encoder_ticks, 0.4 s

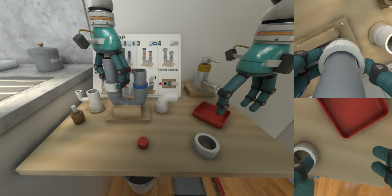R joints 67 65 -58 112 -98 89 -45, 422 -230 99, 0 0 -100, 26 -97 0, 77, tips 0 -48 145, 12 47 147, -12 47 146. L joints 89 44 -72 84 -91 88 119, 514 114 129, -2 0 -100, 48 88 -1, 49, tips 0 33 145, 12 -33 146, -12 -33 146. Torso joints 479. Base. Head 1 31. Camera 198 1 256, 86 1 -51, 1 -100 0
2809,2787,1392,3328,929,3066,1538,77,0,-48,145,12,47,147,-12,47,146,3057,2547,1224,2998,1017,3049,3404,49,0,33,145,12,-33,146,-12,-33,146,479,0,0,2048,2054,2397

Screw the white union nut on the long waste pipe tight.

2809,2787,1392,3327,928,3066,1538,78,0,-48,145,12,47,146,-12,47,146,3056,2546,1224,2997,1017,3049,2844,34,0,16,141,12,-19,143,-12,-19,143,479,0,0,2048,2053,2397
